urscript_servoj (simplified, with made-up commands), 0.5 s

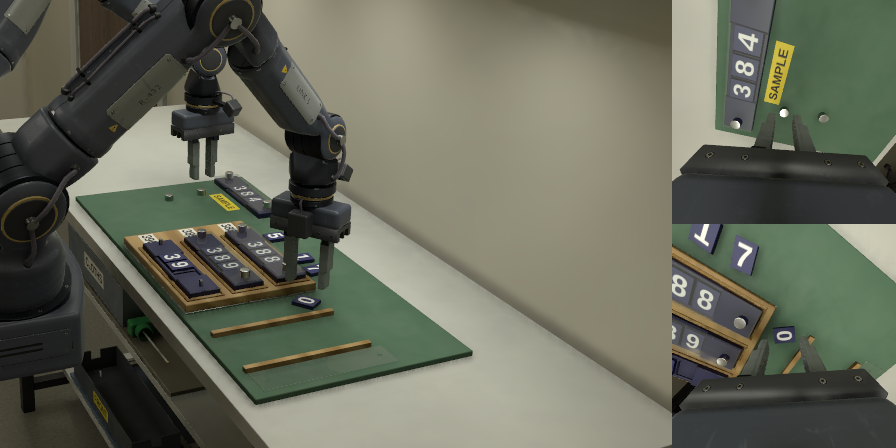R joints -5 44 0 95 -28 47 -9, 497 -162 56, -1 0 -100, 58 -81 0, 44. L joints 18 43 5 82 -29 53 -77, 533 342 56, 0 0 -100, -98 -18 0, 24. Torso joints 469. Base. Camera -213 -1474 726, 46 81 -36, 88 -48 6
right: servoj([-0.0950, 0.7707, 0.0065, 1.6622, -0.4940, 0.8137, -0.1623])
right: rq_move(154)
left: servoj([0.3131, 0.7562, 0.0869, 1.4283, -0.5062, 0.9323, -1.3451])
left: rq_move(200)
set_torso([0.469])
set_base([0.000, 0.000, 0.0000])

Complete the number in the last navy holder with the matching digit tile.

right: servoj([-0.0865, 0.8282, -0.0124, 1.6693, -0.5183, 0.7389, -0.1524])
set_base([0.000, 0.000, -0.0003])
